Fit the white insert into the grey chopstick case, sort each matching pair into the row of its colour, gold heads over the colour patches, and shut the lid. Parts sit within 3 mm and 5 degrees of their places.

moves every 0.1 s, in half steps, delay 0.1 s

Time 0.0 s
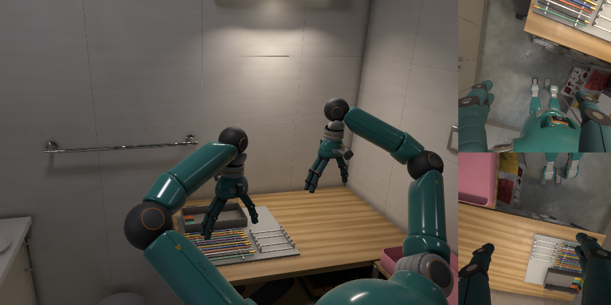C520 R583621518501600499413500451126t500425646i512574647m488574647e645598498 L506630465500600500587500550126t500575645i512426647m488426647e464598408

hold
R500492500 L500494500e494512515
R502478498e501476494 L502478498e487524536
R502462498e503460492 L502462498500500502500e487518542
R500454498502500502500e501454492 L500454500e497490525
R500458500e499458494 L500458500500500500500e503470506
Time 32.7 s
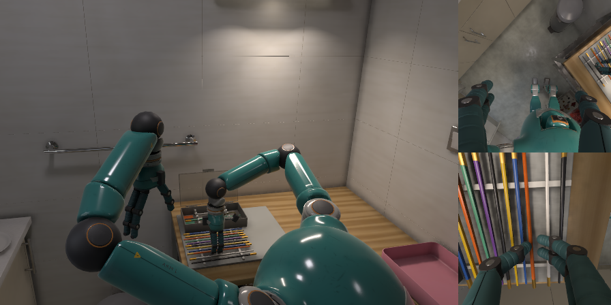C520 R494695535500600500525500403008t500487646i512512647m488511647e558618567 L456619455500600500549500587126t500575645i512426647m488426647e445596389

R501508496
R501508496
R501508496t500501500
hold
hold
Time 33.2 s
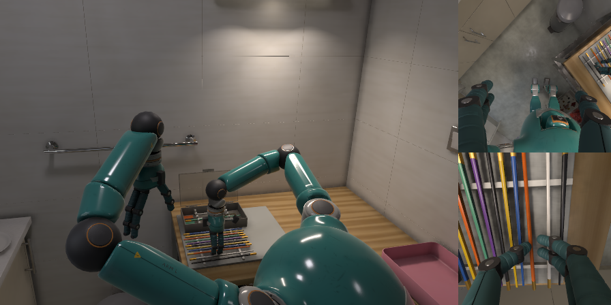C520 R494696534500600501525501403008t500487645i512512647m488511647e558619567 L456619455500600500549500587126t500575645i512426647m488426647e445596389

hold
hold
hold
R500486500
R500470502
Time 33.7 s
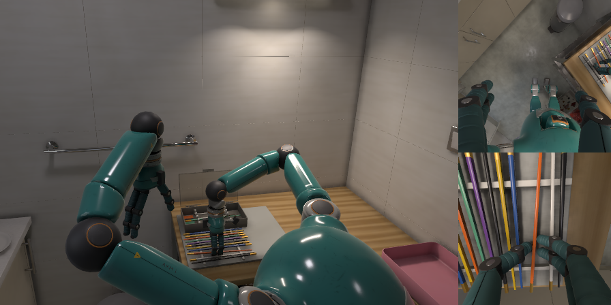C520 R494696534500600500525500403007t500487646i512512647m488511647e558619567 L456619455500600500549500587126t500575645i512426647m488426647e445596389

R500454502
R504448501e516476496
R521454507
R536470513
R530494512
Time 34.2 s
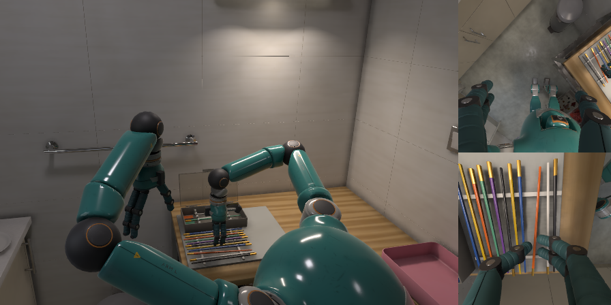C520 R498685536500600500525500403007t500487646i512512647m488511647e565614567 L456619455500600500549500587126t500575645i512426647m488426647e445596389

R515514504
R504518501
R500510500
hold
hold
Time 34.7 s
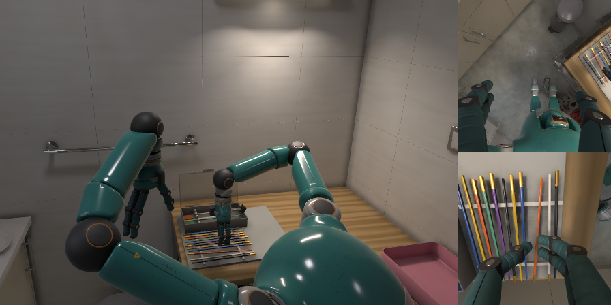C520 R500687536500600500525500403007t500487646i512512647m488511647e566615567 L456619455500600500549500587126t500575645i512426647m488426647e445596389

hold
R489508495500506500500
R479516493500512500500
R474522489500516500500
R474522489500514500500
R483520492500510500500
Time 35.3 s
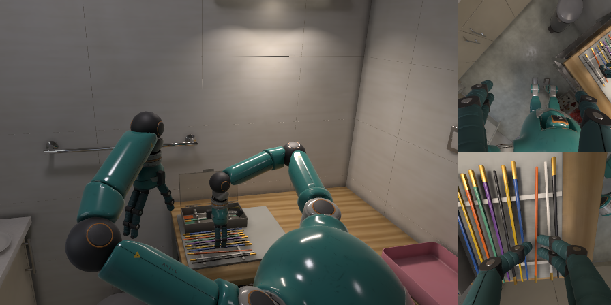C520 R496691534500600500516500401007t500487646i512512647m488511647e560617567 L456619455500600500549500587126t500575645i512426647m488426647e445596389

R492518499
R498518500
R500518500
R500516500
R500512500
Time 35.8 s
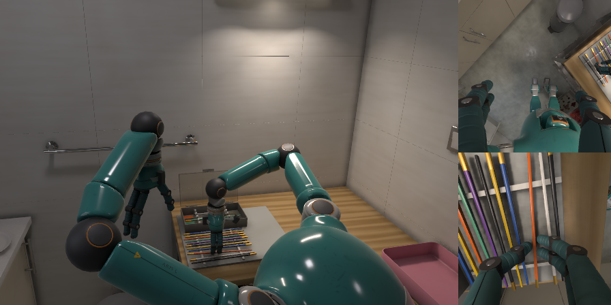C520 R494696534500600500513500401007t500487646i512512647m488511647e558618567 L456619455500600500549500587126t500575645i512426647m488426647e445596389

hold
R502502500
hold
hold
Rt500504500i500495500m500495500
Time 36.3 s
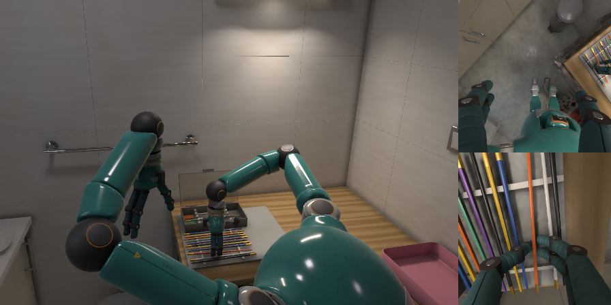C520 R494697534500600500514500401007t500487646i512512647m488511647e558619567 L456619455500600500549500587126t500575645i512426647m488426647e445596389

Rt500505500
Rt500505500i500494500m500494500
Rt500502499i500498499m500498499
Rt500505497i500496497m500496497
Rt500506496i500496497m500495497
R500498500t500507497i500495498m500494498
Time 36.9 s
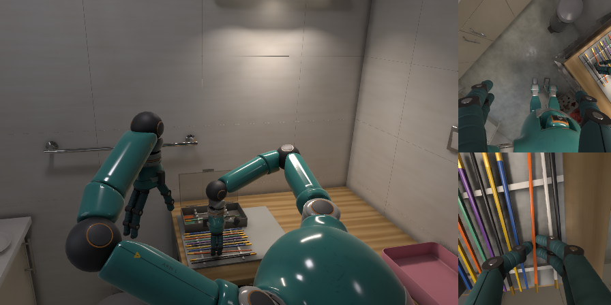C520 R494697534500600500514500401002t500490646i512509647m488509647e558619567 L456619455500600500549500587126t500575645i512426647m488426647e445596389

R500478500
R499456504e512478496
R497436523504500501500
R494432547510498503500
R489456582516496502500
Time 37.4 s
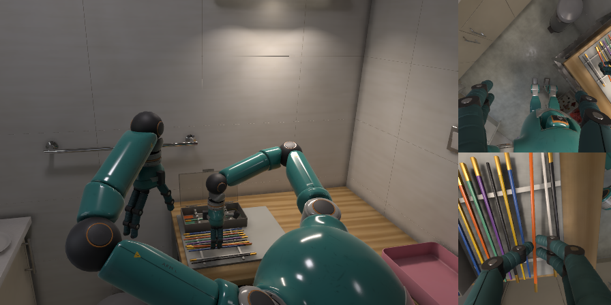C520 R494686537499600502514502401002t500490645i512509647m488508647e562614567 L456619455500600500549500587126t500575645i512426647m488426647e445596389

R484484609523494503500
R484500623527494502500
R485500625527496504500e510500501
R484500623527496504500
R482500623527494506500
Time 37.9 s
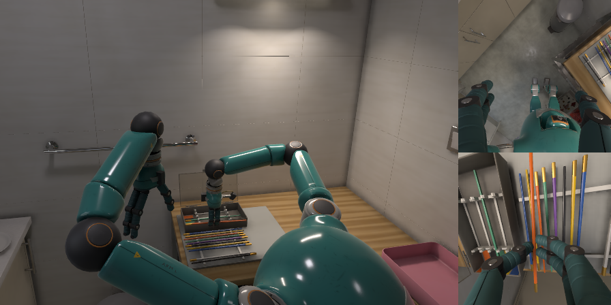C520 R490683568496597523518523404002t500490645i512509647m488508647e565615567 L456619455500600500549500587126t500575645i512426647m488426647e445596389

R484502621527494506500
R485502615525494505500
R487504597521496505500
R490508576517496504500
R492512547510498503500
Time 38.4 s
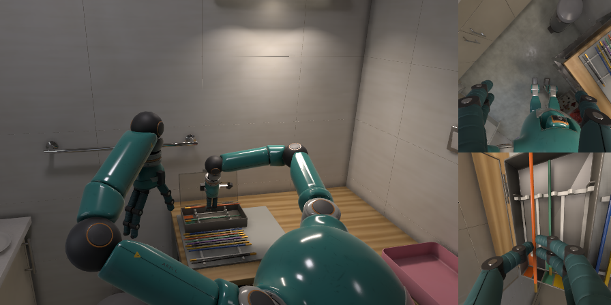C520 R486683598490590542521543412002t500490645i512509647m488508647e565618568 L456619455500600500549500587126t500575645i512426647m488426647e445596389

R495516523506500503500
R497512506
R500506500
R500502500
hold
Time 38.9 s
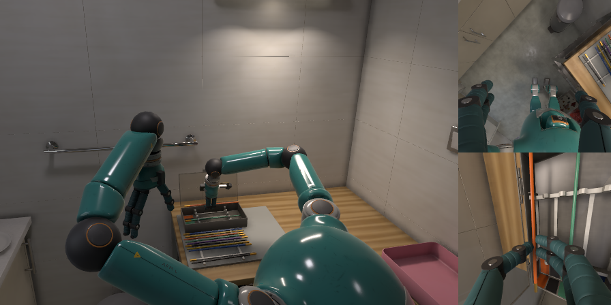C520 R485686602489588546520547414002t500490645i512509647m488508647e564620568 L456619455500600500549500587126t500575645i512426647m488426647e445596389

hold
hold
R498514498500498498500
R494528497500496498500
R496532499e490502499
R498528500
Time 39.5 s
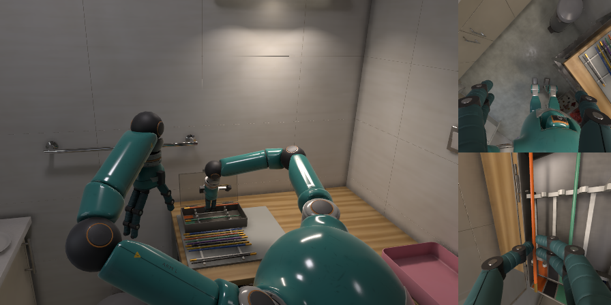C520 R484690602489588545522547415002t500490645i512509647m488508647e563621568 L456619455500600500549500587126t500575645i512426647m488426647e445596389

R500522498
R500520498
hold
hold
hold
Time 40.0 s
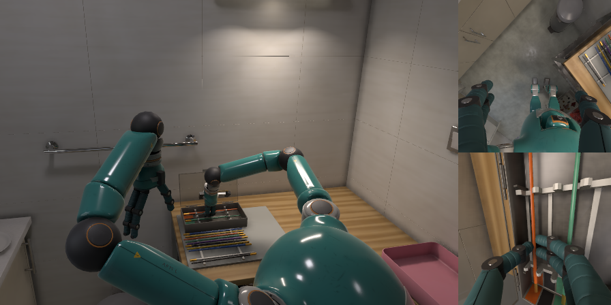C520 R484694602489588546522547415002t500490645i512509647m488508647e562621569 L456619455500600500549500587126t500575645i512426647m488426647e445596389

R502502500t500503499i500497499m500497499
R502502498t500499500i500499500m500499500
R500496498t500499500i500502500m500502500
R500490498t500498500i500503500m500503500
R500490500
hold
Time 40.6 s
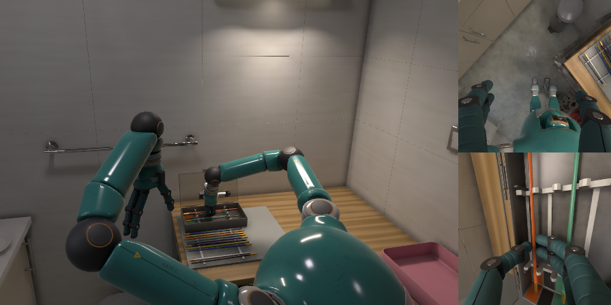C520 R484693602489588546522547415006t500488646i512511647m488511647e562621568 L456619455500600500549500587126t500575645i512426647m488426647e445596389

Rm500502500
hold
Rm500500499
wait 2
Rt500505500i500495500m500495500
R498500502t500506500i500494500
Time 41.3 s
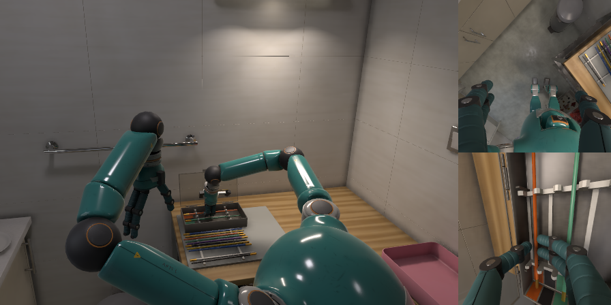C520 R484693602489588546522547415006t500488646i512511647m488511647e562621568 L456619455500600500549500587126t500575645i512426647m488426647e445596389

R499500504t500506500i500494500m500495500
R499500506t500501499i500498499m500499499
Rt500505498i500496498m500496499
R499500504t500506498i500495498m500495499
Rt500506498m500496499
